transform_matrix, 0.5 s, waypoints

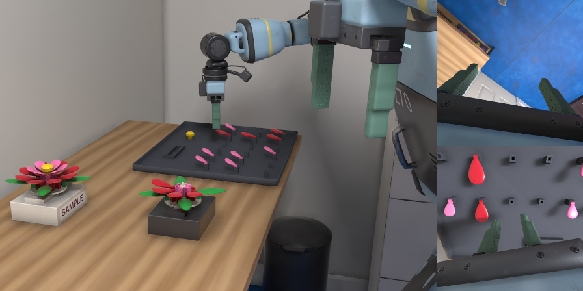R 435 -533 73, -3 1 -100, 3 100 1, 36. L 321 345 331, 1 0 -100, -25 97 0, 110. Base. Camera 475 902 470, -3 -95 -31, -100 3 2
right matrix: -0.999 0.027 -0.032 0.435 0.027 1.000 0.012 -0.533 0.032 0.011 -0.999 0.073; gripper: 0.036
left matrix: -0.969 -0.248 0.009 0.321 -0.248 0.969 0.003 0.345 -0.009 0.000 -1.000 0.331; gripper: 0.110
base: 0.000 0.000 0.000

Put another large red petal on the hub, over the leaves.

right matrix: -0.959 0.282 -0.037 0.429 0.281 0.960 0.018 -0.593 0.041 0.007 -0.999 0.059
left matrix: -0.969 -0.249 0.008 0.321 -0.248 0.969 0.003 0.345 -0.009 0.001 -1.000 0.331
